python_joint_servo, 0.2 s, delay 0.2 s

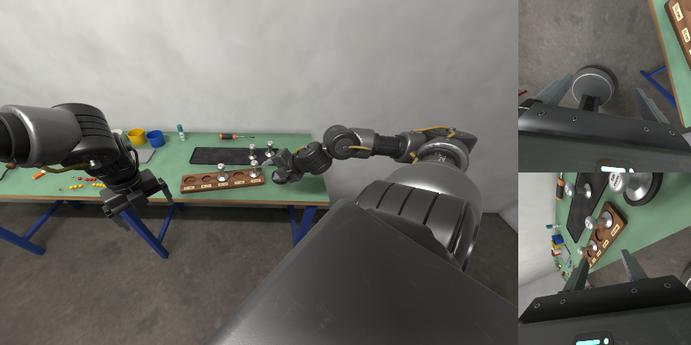R joints -22 77 10 135 -42 -36 3, 444 -435 157, 71 8 -70, -67 -22 -71, 59. L joints 120 -14 -133 84 -42 33 -169, 526 -36 209, 0 0 -100, 0 -100 0, 110. Torso joints 763. Camera 109 -57 661, 51 -48 -71, -69 -73 0
right.servo_j([-0.385, 1.345, 0.176, 2.350, -0.739, -0.635, 0.057])
right.gripper.move(0.059)
left.servo_j([2.088, -0.239, -2.319, 1.463, -0.731, 0.584, -2.950])
left.gripper.move(0.110)
torso.move(0.763)

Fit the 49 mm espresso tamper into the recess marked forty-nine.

right.servo_j([-0.360, 0.861, 0.196, 2.313, -0.464, -0.861, -0.987])
right.gripper.move(0.047)
left.servo_j([2.088, -0.238, -2.320, 1.465, -0.731, 0.583, -2.950])
